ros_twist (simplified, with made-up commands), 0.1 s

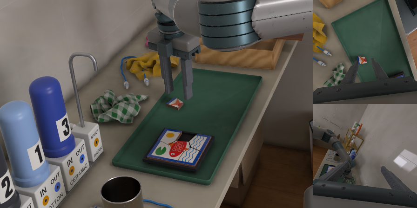R 544 -103 485, 67 72 -21, 73 -56 40, 128. L 631 80 53, -2 -2 -100, -87 49 0, 51. Base. Camera 430 1235 739, 19 -83 -52, -98 -17 -9

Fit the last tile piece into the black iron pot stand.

right_twist: {linear: {x: 0.000, y: 0.000, z: 0.000}, angular: {x: 0.00, y: 0.00, z: 0.00}}
right_gripper: {position: 0.128}
left_twist: {linear: {x: 0.007, y: -0.016, z: -0.028}, angular: {x: 0.00, y: 0.00, z: 0.00}}
left_gripper: {position: 0.051}
cmd_vel: {linear: {x: 0.000, y: 0.000}, angular: {z: 0.00}}
